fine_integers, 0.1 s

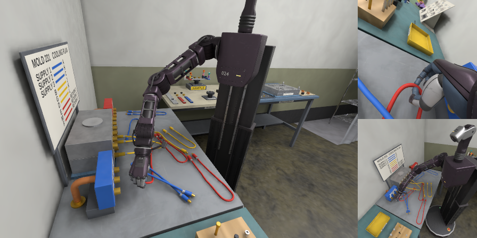R 586 -109 55, -1 3 -100, 87 49 0, 1, tips 14 26 91, 16 42 92, 6 37 56, -8 33 51, -17 33 45. Base. Camera 913 235 572, -76 -48 -44, -56 82 7
58551,-10920,5473,-15656,-26917,-286,110,1402,2586,9083,1597,4226,9213,552,3684,5554,-794,3333,5056,-1724,3321,4543,0,0,0

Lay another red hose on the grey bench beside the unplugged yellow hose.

58954,-9622,9781,-15661,-26871,-306,7,1572,3603,8545,1827,3144,8418,553,3685,5356,-800,3339,4911,-1767,3318,4423,-4,2,0
